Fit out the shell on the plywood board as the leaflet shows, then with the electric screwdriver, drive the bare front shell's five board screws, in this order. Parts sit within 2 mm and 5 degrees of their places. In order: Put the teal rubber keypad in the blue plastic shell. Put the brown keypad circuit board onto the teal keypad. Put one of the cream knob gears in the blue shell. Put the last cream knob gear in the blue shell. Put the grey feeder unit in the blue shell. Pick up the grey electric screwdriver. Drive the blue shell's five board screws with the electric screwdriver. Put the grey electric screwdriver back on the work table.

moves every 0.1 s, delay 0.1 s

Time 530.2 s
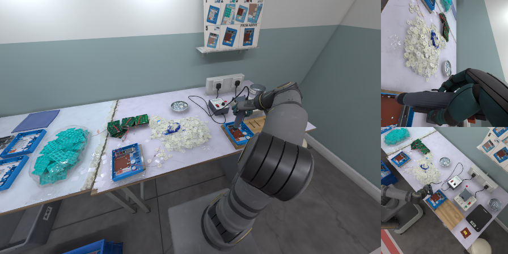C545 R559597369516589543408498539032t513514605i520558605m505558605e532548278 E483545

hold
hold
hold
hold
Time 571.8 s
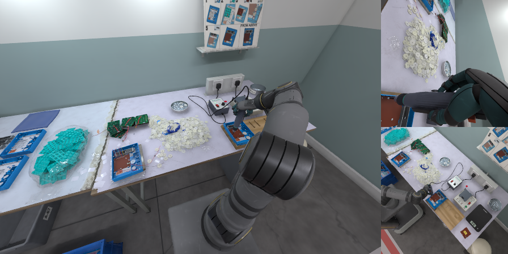C545 R559597369515590542408497539031t512514605i520558605m505558606e532548278 E483545

hold
hold
hold
hold
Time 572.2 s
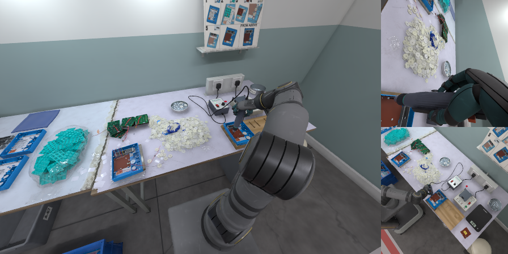C545 R559597369515590542408497539031t512514605i520558605m505558606e532548278 E483545

Rt501516497i499492498
hold
R500501501
R499502501
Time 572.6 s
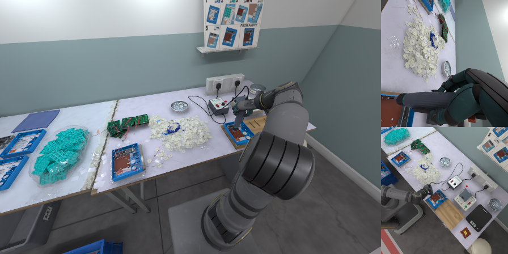C545 R559597369515590542408497539031t512514605i520558605m505558605e532548278 E483545

hold
hold
hold
hold
